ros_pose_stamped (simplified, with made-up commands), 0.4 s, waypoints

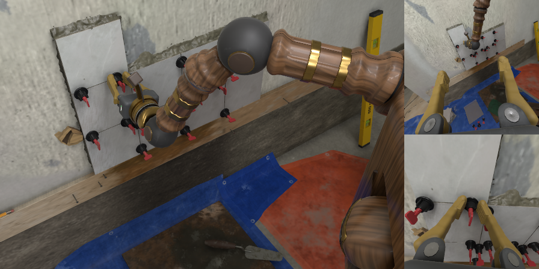R 669 -409 730, 70 -71 0, -70 -69 -20, 22. L 378 101 795, 40 -92 -7, -92 -39 -7, 100. Camera 303 345 1373, 15 -68 -72, -98 -20 0
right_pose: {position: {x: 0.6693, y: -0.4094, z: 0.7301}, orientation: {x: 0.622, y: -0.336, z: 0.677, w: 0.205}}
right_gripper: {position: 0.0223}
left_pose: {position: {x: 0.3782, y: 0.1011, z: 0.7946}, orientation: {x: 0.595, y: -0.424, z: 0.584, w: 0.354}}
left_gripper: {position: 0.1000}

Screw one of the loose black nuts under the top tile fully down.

right_pose: {position: {x: 0.6704, y: -0.4095, z: 0.7297}, orientation: {x: 0.621, y: -0.340, z: 0.676, w: 0.203}}
right_gripper: {position: 0.0324}
left_pose: {position: {x: 0.3784, y: 0.1010, z: 0.7946}, orientation: {x: 0.595, y: -0.424, z: 0.584, w: 0.354}}
